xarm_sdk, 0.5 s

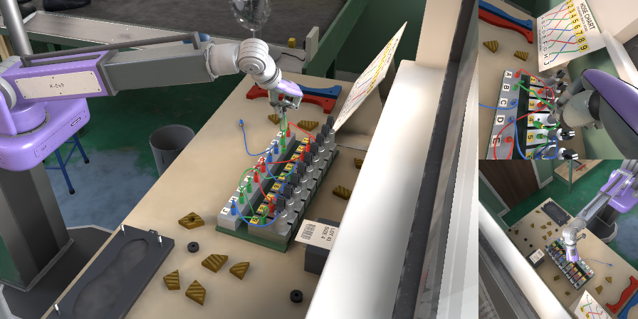R 806 199 227, -4 -6 -100, 54 84 -7, 0, tips 15 47 122, 17 55 121, 6 36 76, -8 29 64, -17 31 57. Base. Camera 1186 -884 962, -34 72 -61, 92 40 -4
arm.set_servo_cartesian([805.9, 198.5, 227.3, -176.1, 0.0, 147.3])
arm.set_gripper_position(0)
arm.move_thumb(15.3, 47.0, 121.7)
arm.move_index(16.8, 55.3, 120.8)
arm.move_middle(6.5, 36.5, 76.2)
arm.move_ring(-7.6, 28.5, 64.4)
arm.move_little(-16.8, 30.8, 56.6)
base.move(0.0, 0.0, 0.0)

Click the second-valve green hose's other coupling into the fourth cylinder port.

arm.set_servo_cartesian([805.9, 198.5, 227.4, -176.1, 0.0, 147.3])
arm.move_thumb(23.5, 90.8, 86.8)
arm.move_index(27.0, 12.2, 90.8)
arm.move_middle(7.1, 35.2, 74.3)
arm.move_ring(-7.9, 28.7, 63.7)
arm.move_little(-16.8, 30.9, 57.3)
